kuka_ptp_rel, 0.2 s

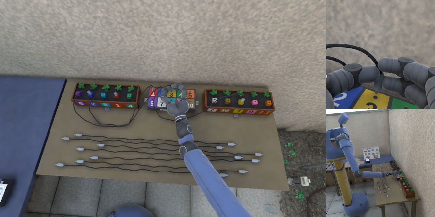R joints 18 38 -50 80 28 2 130, 923 -306 101, 98 22 -3, 22 -97 11, 0, tips 0 -13 158, 15 5 159, -15 13 161. Torso joints 925. Base. Camera 423 -279 927, 40 2 -91, 2 -100 -1

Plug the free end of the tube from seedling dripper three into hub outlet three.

PTP_REL {A1 0.22, A2 0.58, A3 0.07, A4 1.30, A5 -1.87, A6 -3.34, A7 -0.03}
